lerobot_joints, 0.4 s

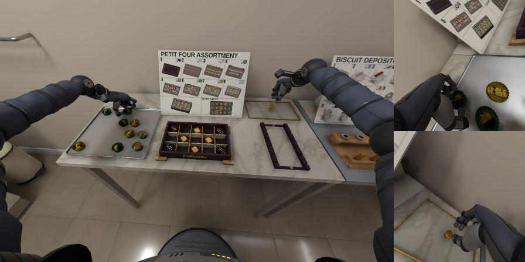R joints 84 42 -78 54 72 -57 16, 741 -377 76, 1 0 -100, 100 -3 1, 14, tips 15 32 124, 24 62 125, 7 61 125, -10 40 66, -21 39 59. L joints 87 54 -97 63 113 -48 -34, 666 379 24, 1 0 -100, -83 56 -1, 24, tips 16 -20 106, 16 -74 107, 6 -44 68, -9 -40 61, -20 -39 55. Torso joints 630. Base. Head 2 48. Camera 129 3 490, 67 3 -74, 4 -100 0
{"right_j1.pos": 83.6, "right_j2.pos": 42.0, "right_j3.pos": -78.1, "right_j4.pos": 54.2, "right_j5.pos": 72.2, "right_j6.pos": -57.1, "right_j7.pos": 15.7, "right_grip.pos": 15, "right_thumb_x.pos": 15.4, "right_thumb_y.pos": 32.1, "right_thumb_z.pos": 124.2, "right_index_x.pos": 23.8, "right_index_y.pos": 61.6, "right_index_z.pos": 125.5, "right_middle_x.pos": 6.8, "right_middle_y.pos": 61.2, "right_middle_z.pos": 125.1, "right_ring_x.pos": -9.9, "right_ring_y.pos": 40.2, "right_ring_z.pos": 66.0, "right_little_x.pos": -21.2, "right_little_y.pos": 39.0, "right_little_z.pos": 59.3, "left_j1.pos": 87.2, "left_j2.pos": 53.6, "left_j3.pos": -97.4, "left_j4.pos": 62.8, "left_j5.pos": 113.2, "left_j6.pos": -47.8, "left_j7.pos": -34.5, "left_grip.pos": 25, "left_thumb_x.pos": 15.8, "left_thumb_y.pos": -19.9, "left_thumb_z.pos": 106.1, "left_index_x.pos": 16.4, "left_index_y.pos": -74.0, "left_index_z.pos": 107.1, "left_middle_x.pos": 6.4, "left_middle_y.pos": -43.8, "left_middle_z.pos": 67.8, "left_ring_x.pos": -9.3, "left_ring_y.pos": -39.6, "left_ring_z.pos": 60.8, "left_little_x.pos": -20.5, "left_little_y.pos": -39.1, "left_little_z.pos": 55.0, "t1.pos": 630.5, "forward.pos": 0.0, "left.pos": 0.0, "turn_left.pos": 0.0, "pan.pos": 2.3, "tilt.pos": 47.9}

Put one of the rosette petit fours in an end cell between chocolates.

{"right_j1.pos": 83.6, "right_j2.pos": 41.9, "right_j3.pos": -78.1, "right_j4.pos": 54.1, "right_j5.pos": 72.2, "right_j6.pos": -57.1, "right_j7.pos": 15.7, "right_grip.pos": 15, "right_thumb_x.pos": 15.4, "right_thumb_y.pos": 32.0, "right_thumb_z.pos": 124.2, "right_index_x.pos": 24.4, "right_index_y.pos": 61.9, "right_index_z.pos": 125.8, "right_middle_x.pos": 6.8, "right_middle_y.pos": 61.2, "right_middle_z.pos": 125.1, "right_ring_x.pos": -9.9, "right_ring_y.pos": 40.1, "right_ring_z.pos": 65.8, "right_little_x.pos": -21.0, "right_little_y.pos": 39.0, "right_little_z.pos": 59.3, "left_j1.pos": 97.0, "left_j2.pos": 58.7, "left_j3.pos": -104.9, "left_j4.pos": 85.9, "left_j5.pos": 93.2, "left_j6.pos": -44.5, "left_j7.pos": 1.9, "left_grip.pos": 9, "left_thumb_x.pos": 16.0, "left_thumb_y.pos": -23.0, "left_thumb_z.pos": 105.4, "left_index_x.pos": 16.6, "left_index_y.pos": -70.6, "left_index_z.pos": 106.3, "left_middle_x.pos": 6.4, "left_middle_y.pos": -43.8, "left_middle_z.pos": 64.3, "left_ring_x.pos": -10.3, "left_ring_y.pos": -39.7, "left_ring_z.pos": 58.8, "left_little_x.pos": -20.5, "left_little_y.pos": -39.6, "left_little_z.pos": 53.4, "t1.pos": 630.3, "forward.pos": 0.0, "left.pos": 0.0, "turn_left.pos": 0.0, "pan.pos": 2.2, "tilt.pos": 48.0}
